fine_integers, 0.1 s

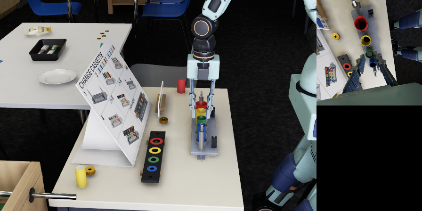R 376 -57 905, 1 0 -100, -100 1 -1, 32. Base. Camera 408 1173 1548, 8 -89 -45, -100 -8 -2
37644,-5699,90454,-22017,22269,-96,3186,0,0,0

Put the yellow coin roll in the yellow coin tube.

39701,-3424,91654,-21527,22745,-99,5188,-5,0,0
